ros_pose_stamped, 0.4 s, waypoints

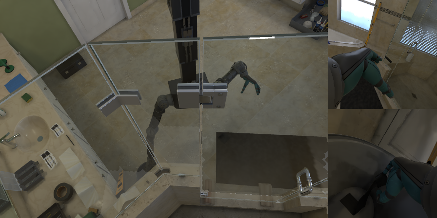R 476 -611 205, 20 -15 -97, 66 -71 24, 38, tips 14 11 115, 15 85 117, 7 43 74, -10 40 66. L 245 426 1052, 76 -33 -56, -49 -86 -16, 96, tips 15 12 123, 21 -106 124, 4 -106 125, -13 -107 122. Base. Camera 1104 -218 2668, -49 -2 -87, 20 97 -14
right_pose: {position: {x: 0.4758, y: -0.6108, z: 0.2047}, orientation: {x: 0.921, y: 0.368, z: 0.066, w: 0.106}}
right_gripper: {position: 0.0380}
right_thumb: {thumb_x: 0.0140, thumb_y: 0.0110, thumb_z: 0.1153}
right_index: {index_x: 0.0148, index_y: 0.0845, index_z: 0.1168}
right_middle: {middle_x: 0.0066, middle_y: 0.0434, middle_z: 0.0735}
right_ring: {ring_x: -0.0103, ring_y: 0.0404, ring_z: 0.0659}
left_pose: {position: {x: 0.2454, y: 0.4264, z: 1.0524}, orientation: {x: 0.843, y: -0.260, z: 0.469, w: 0.051}}
left_gripper: {position: 0.0960}
left_thumb: {thumb_x: 0.0150, thumb_y: 0.0120, thumb_z: 0.1231}
left_index: {index_x: 0.0211, index_y: -0.1056, index_z: 0.1242}
left_middle: {middle_x: 0.0040, middle_y: -0.1062, middle_z: 0.1253}
left_ring: {ring_x: -0.0126, ring_y: -0.1069, ring_z: 0.1215}
base: {forward: 0.0000, left: 0.0000, turn_left: 0.000}

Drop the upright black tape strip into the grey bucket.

right_pose: {position: {x: 0.4759, y: -0.6107, z: 0.2146}, orientation: {x: 0.921, y: 0.368, z: 0.066, w: 0.106}}
right_gripper: {position: 0.0395}
right_thumb: {thumb_x: 0.0150, thumb_y: 0.0096, thumb_z: 0.1154}
right_index: {index_x: 0.0149, index_y: 0.0853, index_z: 0.1169}
right_middle: {middle_x: 0.0066, middle_y: 0.0440, middle_z: 0.0733}
right_ring: {ring_x: -0.0103, ring_y: 0.0405, ring_z: 0.0662}
